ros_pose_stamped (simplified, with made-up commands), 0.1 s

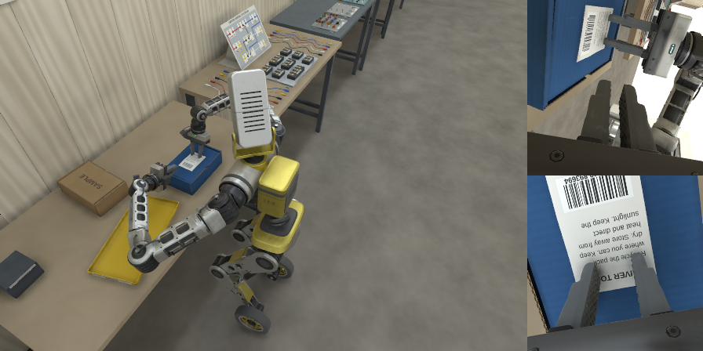R 401 -138 92, 3 26 -96, 100 -6 1, 31. L 391 47 162, -6 -95 -31, -2 -31 95, 10. Base. Camera -345 850 1199, 26 -65 -72, -92 -40 3
right_pose: {position: {x: 0.4013, y: -0.1378, z: 0.0925}, orientation: {x: -0.721, y: -0.680, z: -0.101, w: 0.086}}
right_gripper: {position: 0.0305}
left_pose: {position: {x: 0.3906, y: 0.0466, z: 0.1623}, orientation: {x: 0.809, y: -0.025, z: -0.017, w: 0.587}}
left_gripper: {position: 0.0102}
base: {forward: 0.0000, left: 0.0000, turn_left: 0.000}

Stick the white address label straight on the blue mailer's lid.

right_pose: {position: {x: 0.4022, y: -0.1215, z: 0.0992}, orientation: {x: -0.721, y: -0.680, z: -0.097, w: 0.090}}
left_pose: {position: {x: 0.3788, y: 0.0688, z: 0.1739}, orientation: {x: 0.822, y: -0.002, z: -0.004, w: 0.570}}
left_gripper: {position: 0.0153}
